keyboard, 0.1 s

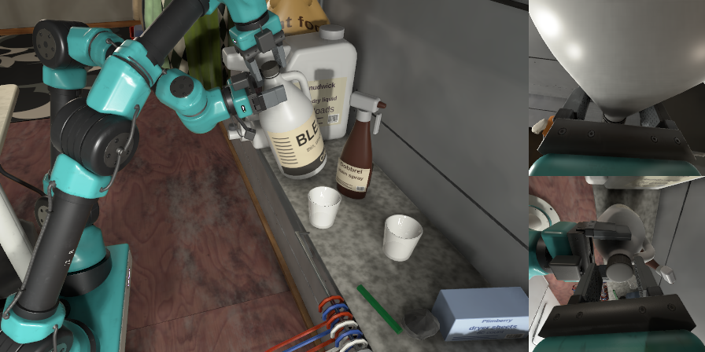R 8 299 818, 29 94 20, 85 -35 40, 52. L 27 345 829, 94 -29 17, -22 -14 97, 75. Camera 609, 0 59 81, 100 -1 0

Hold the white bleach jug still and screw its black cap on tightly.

R> a2 r4 s3 L> x5
